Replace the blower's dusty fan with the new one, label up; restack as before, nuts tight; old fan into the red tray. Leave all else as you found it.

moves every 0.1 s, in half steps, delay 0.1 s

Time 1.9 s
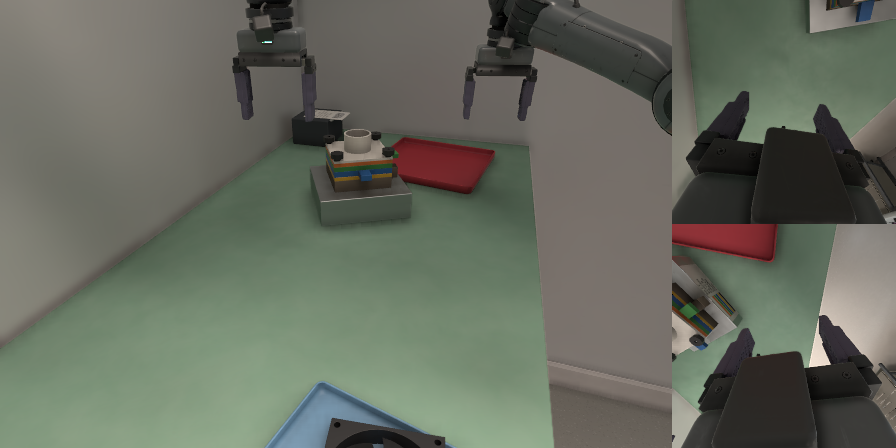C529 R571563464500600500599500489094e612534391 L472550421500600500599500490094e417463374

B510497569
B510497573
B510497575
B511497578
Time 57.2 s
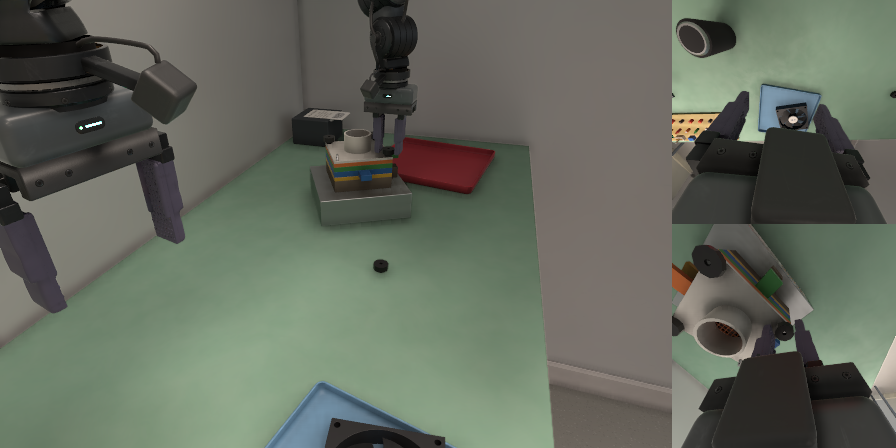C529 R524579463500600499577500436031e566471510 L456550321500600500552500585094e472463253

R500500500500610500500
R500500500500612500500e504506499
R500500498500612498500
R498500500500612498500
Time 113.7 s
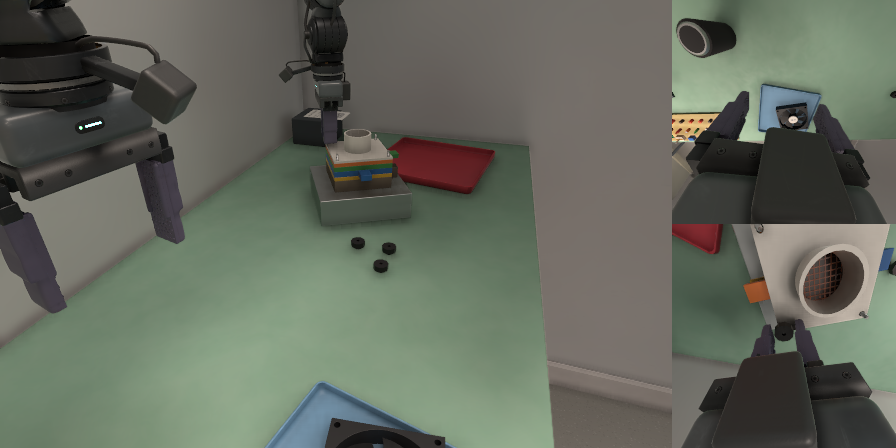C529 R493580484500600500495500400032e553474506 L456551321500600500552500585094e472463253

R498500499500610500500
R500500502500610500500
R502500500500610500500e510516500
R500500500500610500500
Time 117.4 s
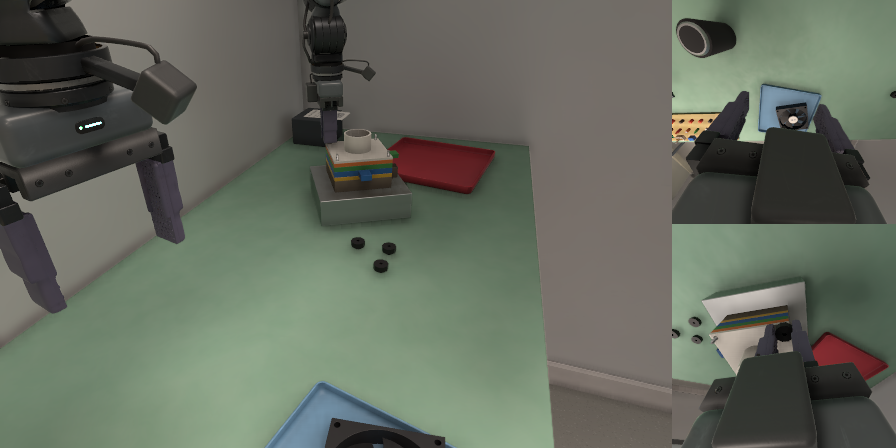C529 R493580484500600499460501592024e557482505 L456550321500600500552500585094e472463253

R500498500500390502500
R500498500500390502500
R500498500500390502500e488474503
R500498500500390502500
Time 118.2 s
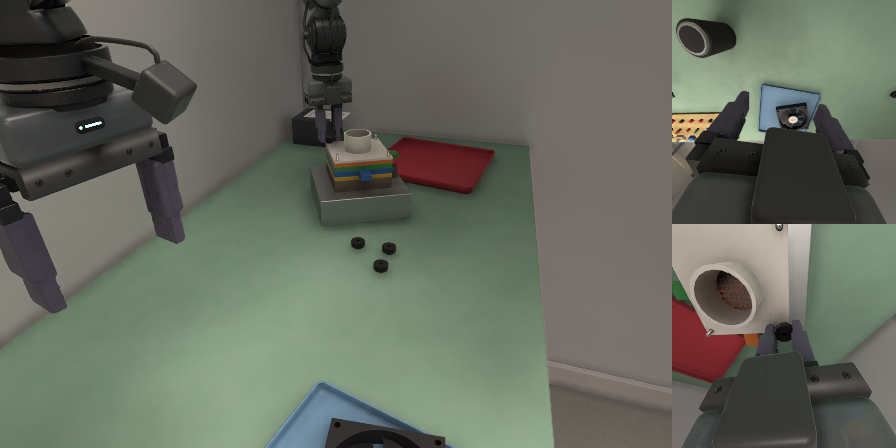C529 R493580484500600500414500450024e552474506 L456550321500600500552500585094e472463253

R500498500500390502500
R500498500499390502500
R500498500499390502500
R500498500499390502500
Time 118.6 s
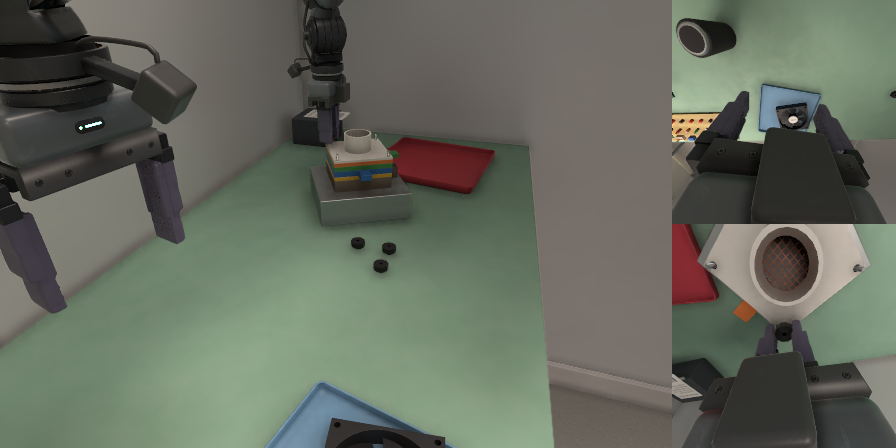C529 R493580484500600500481500402024e550469505 L456550320500600500552500585094e472463253

R500498500499390502500e489472498
R500498500498390500500e491480498
R500498500498390500500
R500498500498392500500e502500501
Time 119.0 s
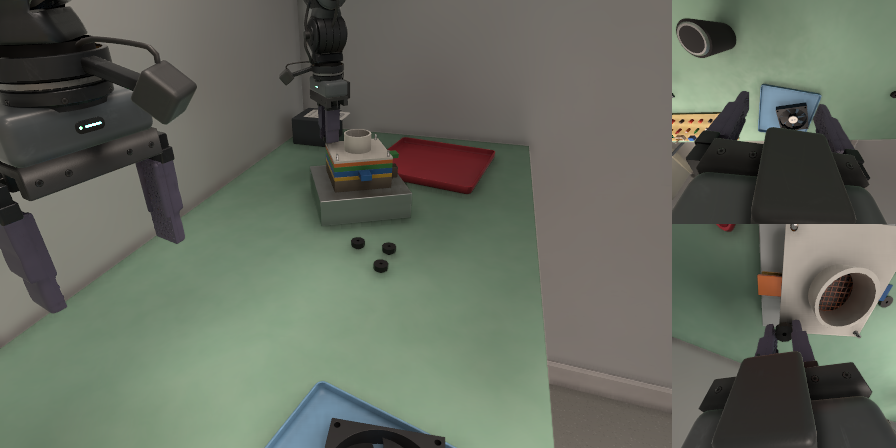C529 R493580484500600500561500420024e547464505 L456550320500600500552500585094e472463253

R500498500500390500500
R500498500500398500500
R500498500500436500500
hold
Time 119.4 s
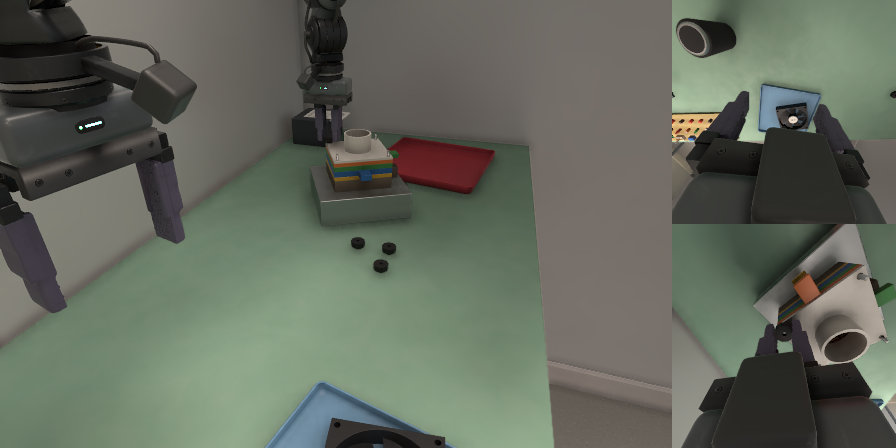C529 R493580484500600500597500477024e546463504 L456550320500600500552500585094e473464253

hold
hold
R500498500500500500510
R500498500500500500507
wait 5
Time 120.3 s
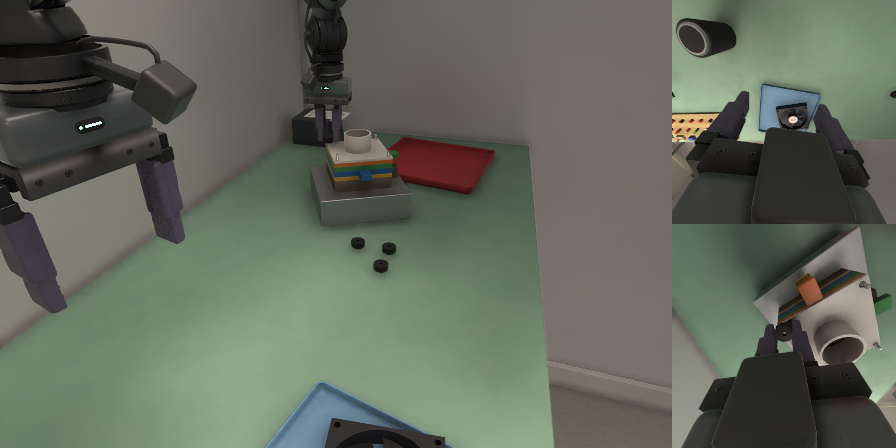C529 R493580484500600500598500479031e546462504 L456550320500600500552500585094e472463253

hold
R500500500500526500500
R500500500500570500500
R502502500500600500500
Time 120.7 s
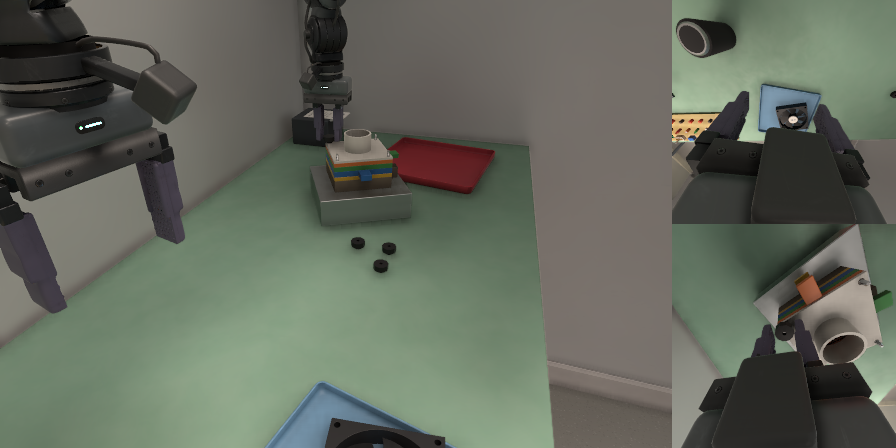C529 R493579484500600500593500464031e547464505 L456550321500600500552500585094e472463253

R500502500498610500500
R500500500498612500500
R500500500500612500500
R500500500500612498500
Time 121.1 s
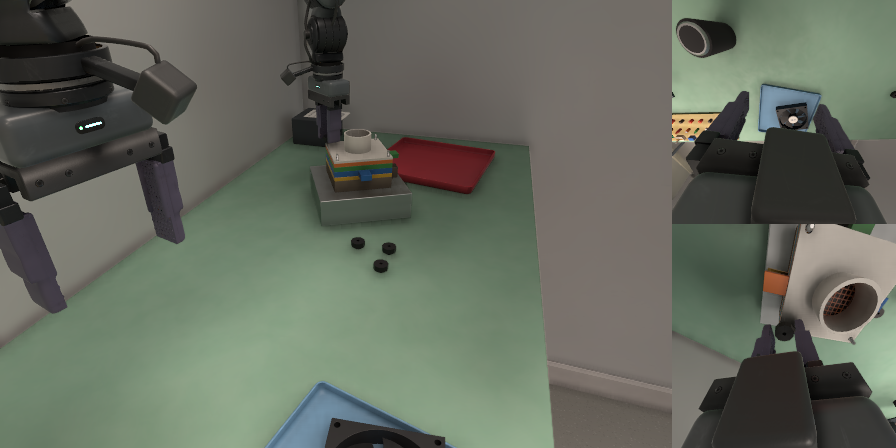C529 R493580484499600500535500406031e551470506 L456550321500600500552500585094e472464253

R500500500500612498500
R500500500500612500500
R500500500500610500500e510516500
R500500500500610500500
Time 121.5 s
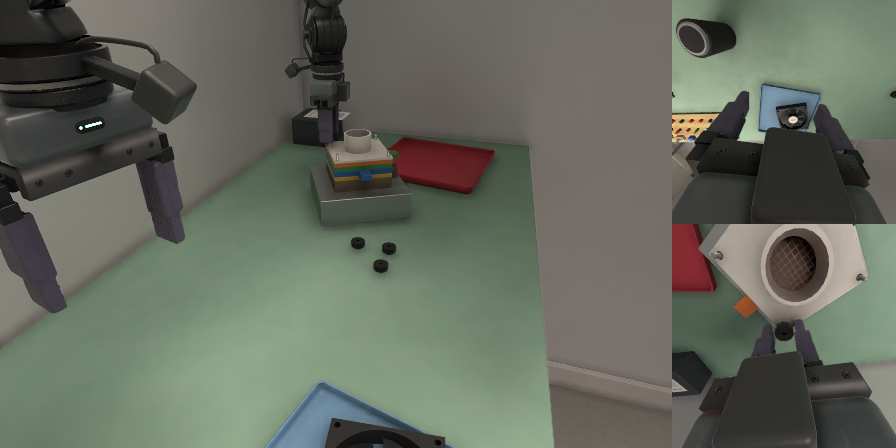C529 R493580484500600500452499412031e554475506 L456550321500600500552500585094e472463253

R498500500500612500500
R502502500500612500500
R500500500500610500500
R500500500500610498500e506514499
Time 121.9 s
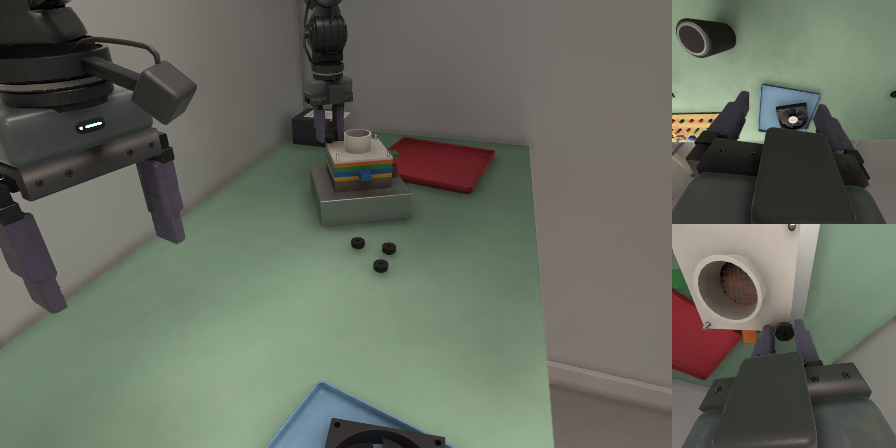C529 R493580484499600500402499479031e556480506 L456550321500600500552500585094e472463253

R500500500500612498500
R500500500500612500500
R500500500500612500500
R500500500500610500500
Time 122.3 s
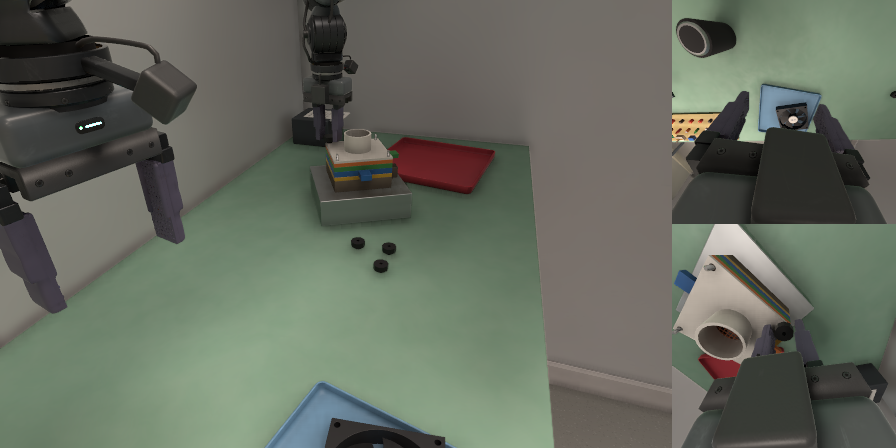C529 R493580484500600500420500560031e558484505 L456550320500600500552500585094e472463253

R500500500500610500500e503510497
R500500500500612500500e498494500
R498500500500612500500
R500500498498586500500
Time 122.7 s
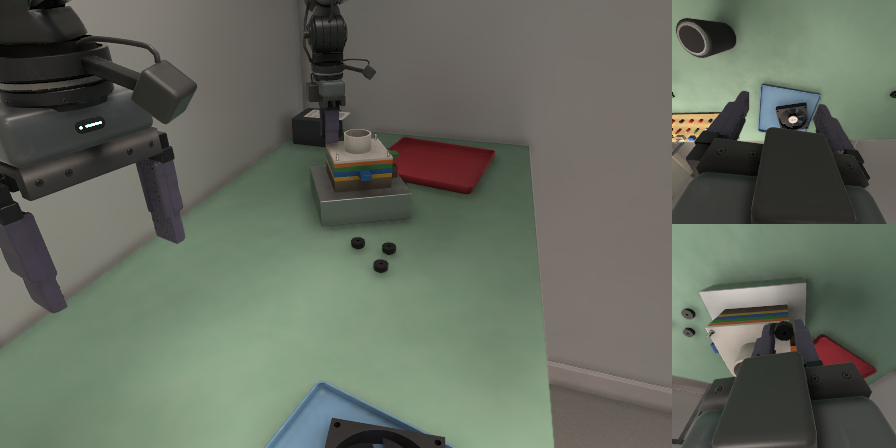C529 R493579484500600500503500600031e558485505 L456550321500600500552500585094e472463253

R501502498498540500500
R500500502500510500500
hold
hold
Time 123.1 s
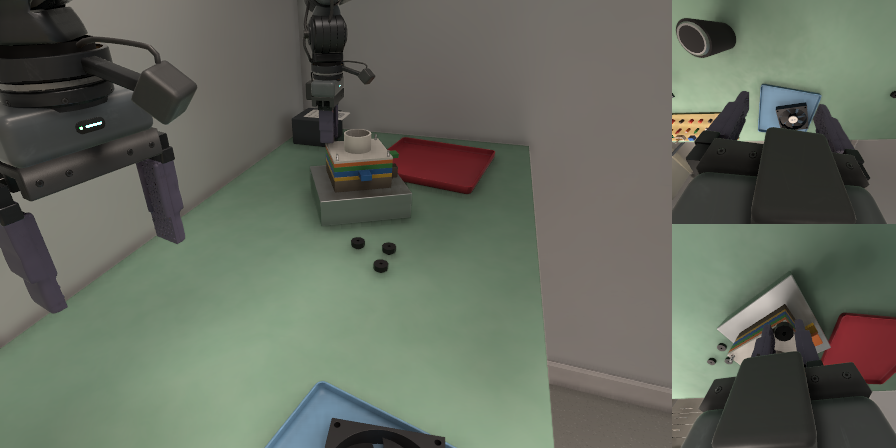C529 R493580484499600500522500598031e559486504 L456550321500600500552500585094e472463253

R500500498500498500489
hold
hold
hold
hold
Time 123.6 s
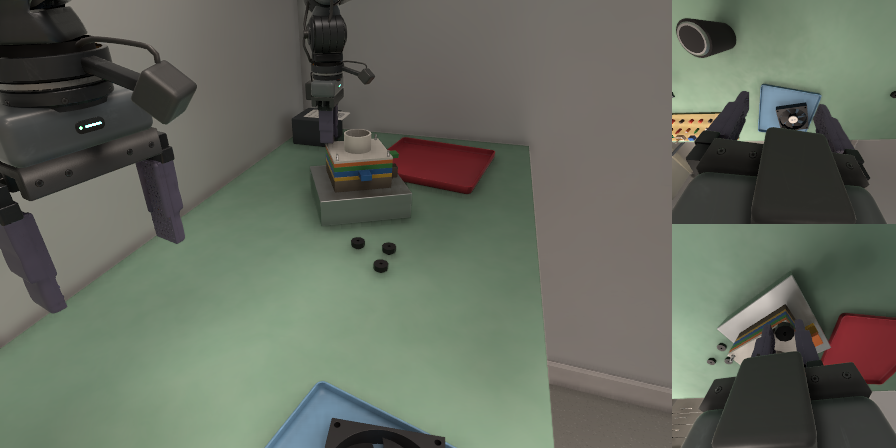C529 R493580484499600500521500598024e559486504 L456550321500600500552500585094e472463253

R500500500500500500493
R500498500500474500500
R500498500500430500500e495482505
R500498500500400500500
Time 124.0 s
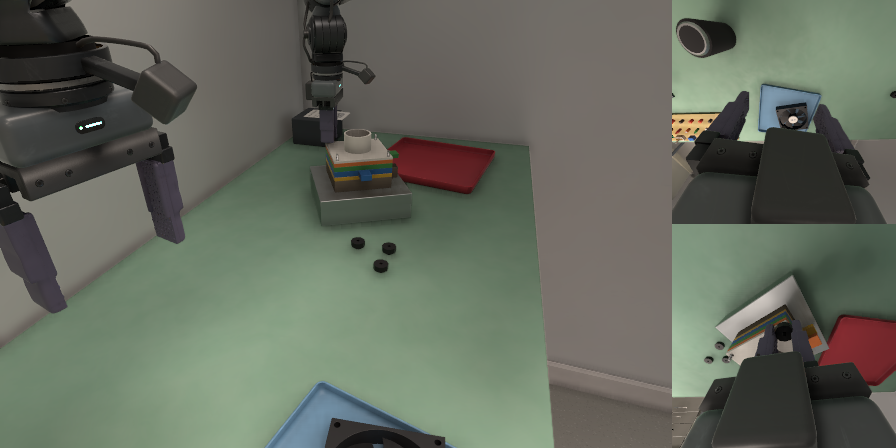C529 R493580484499600500506500600024e558485505 L456550320500600500552500585094e472463253

R500498500500390500500
R500498500500388500500
R500498500500388500500e493478504
R500498500500388500500
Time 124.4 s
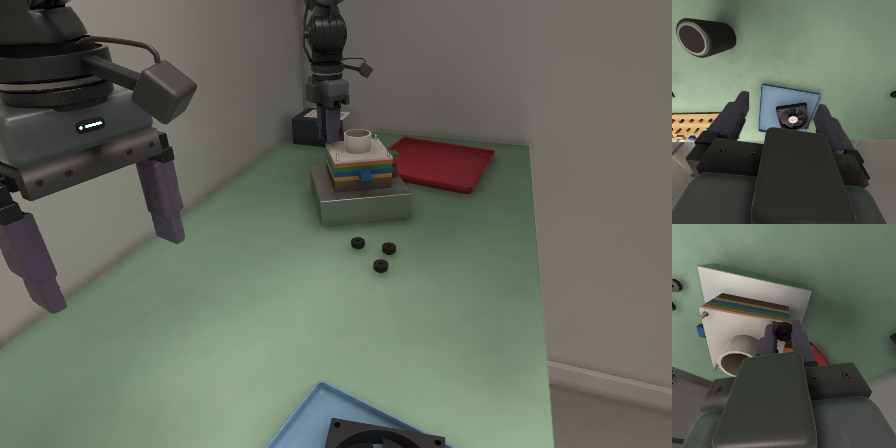C529 R493580484500600499422500563024e556481505 L456550321500600500552500585094e472463253

R500498500500390502500
R500498500500388502500
R500498500500388502500e490476502
R500498500500388502500
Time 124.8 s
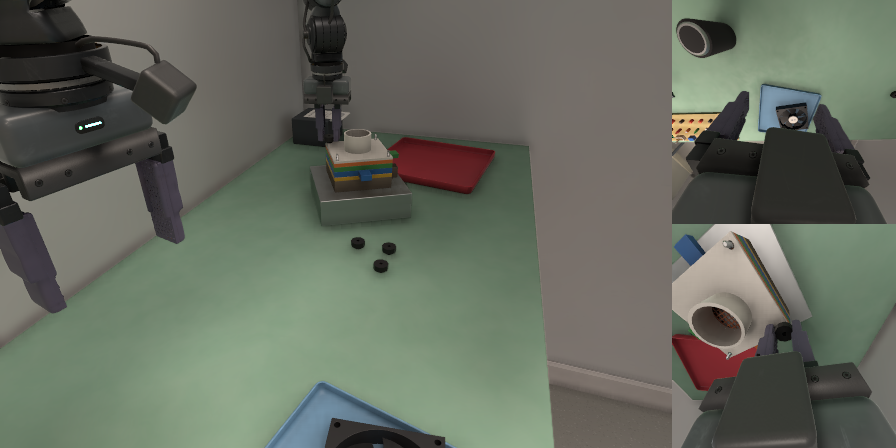C529 R493580484500600500400500493024e554476506 L456550320500600500552500585094e472463253

R500498500500388502500
R500498500500390502500
R500498500500390502500e492474502
R500498500500388502500
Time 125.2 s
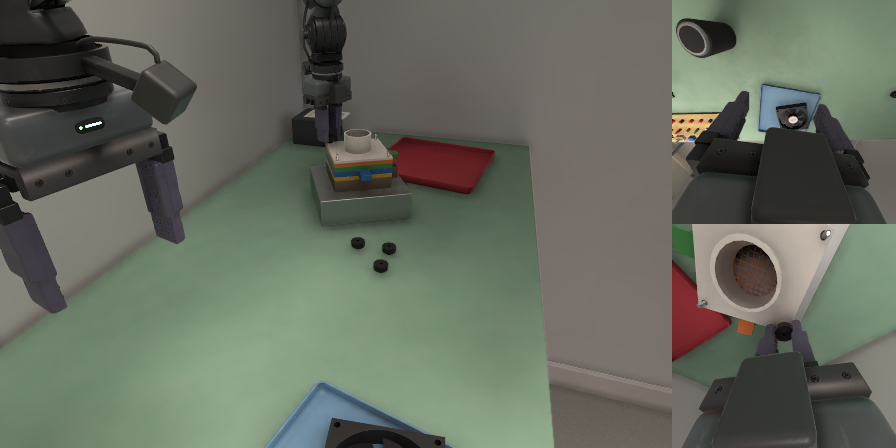C529 R493580484500600500440500420024e552472506 L456550320500600500552500585094e472463253

R500498500500388502500
R500498500499390502500
R500498500499388502500e492474500
R500498500500388502500
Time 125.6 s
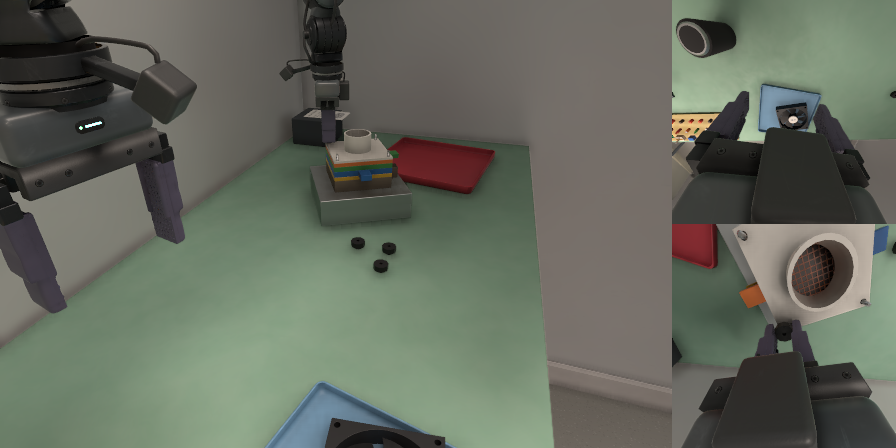C529 R493580484500600500521500402024e549467505 L456550320500600500552500585094e472463253

R500498500500388500500e496486499
R500498500500388500500
R500498500500390500500
R500498500500416500500
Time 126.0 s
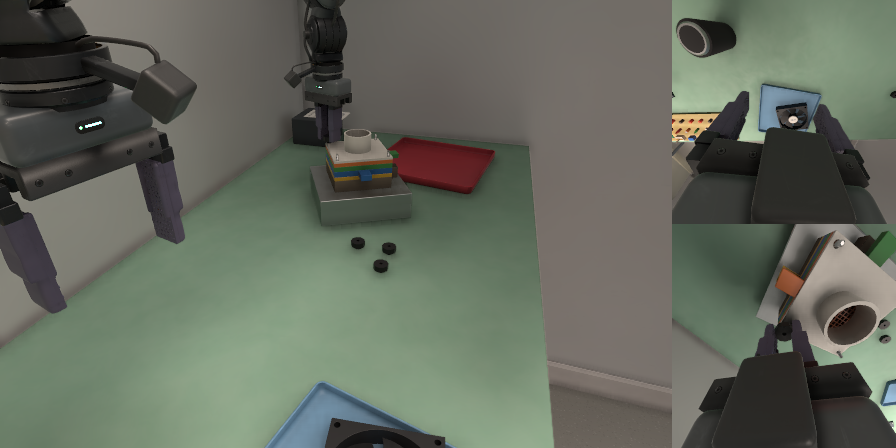C529 R493580484500600500588500452024e547463505 L456550321500600500552500585094e472463253

R500498500500460500500
hold
hold
R500498500500500500510
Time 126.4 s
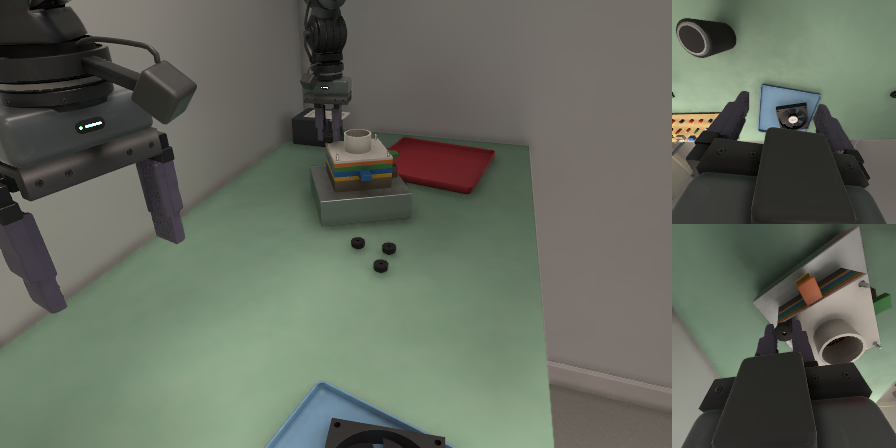C529 R493580484500600500598500479024e546462504 L456550320500600500552500585094e472463253

R500498500500500500507
hold
hold
R500500500500508500500
R500500500500548500500
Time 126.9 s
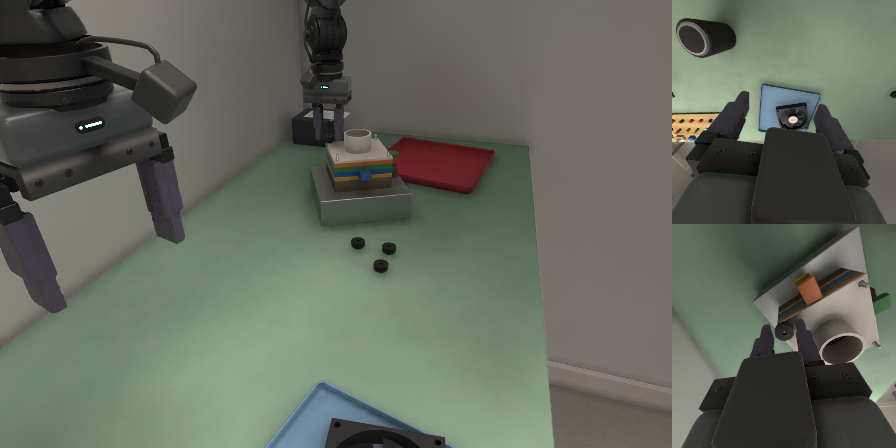C529 R493579484500600500598500478031e546462504 L456550321500600500552500585094e472463253

R500500500500590500500
R502502500500608500500
R500500500500610500500
R500500500500610500500
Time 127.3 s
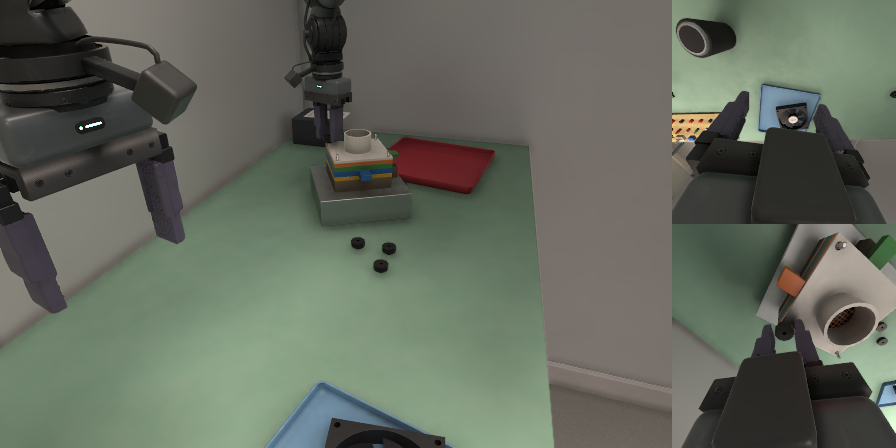C529 R493579484500600500563500422031e550467505 L456550321500600500552500585094e472463253

R500500502500612500500
R500500500500612500500
R500500500500610500500e511514502
R500500500500610500500
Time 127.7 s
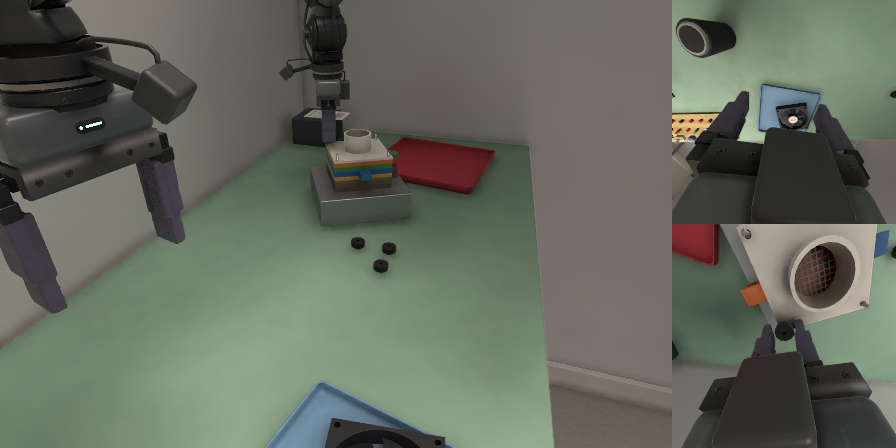C529 R493579484500600500482500402031e552472506 L456550320500600500552500585094e472463253

R500500500500612500500
R500502500500612500500
R500500500500612500500
R500500500500610500500
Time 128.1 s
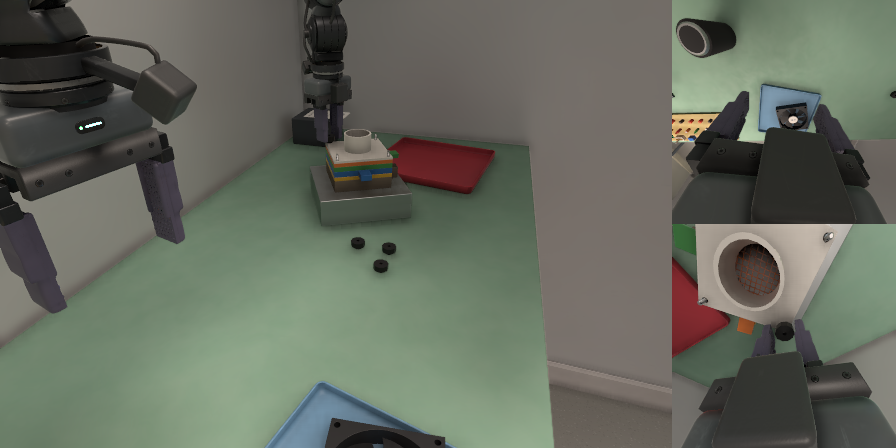C529 R493579484500600500414500449031e555477506 L456550320500600500552500585094e472463253

R500500500500610500500e506514499
R500500500498612500500
R500500500500612500500
R502502500500610498500
